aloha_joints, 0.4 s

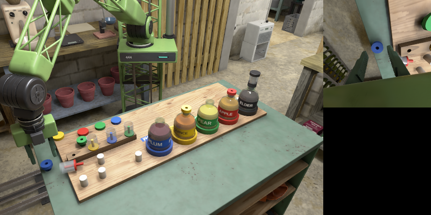R joints 17 54 74 0 51 -46, 995 -293 51, 1 -1 -100, -49 87 -1, 51. Torso joints 649. Base. Camera 1564 29 638, -82 6 -58, 6 100 2
[0.302, 0.949, 1.295, -0.006, 0.883, -0.807, 0.49, 0.649, 0.000, 0.000, 0.000]

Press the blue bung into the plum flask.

[0.303, 0.978, 1.300, -0.008, 0.857, -0.806, 0.40, 0.649, 0.000, 0.000, 0.000]
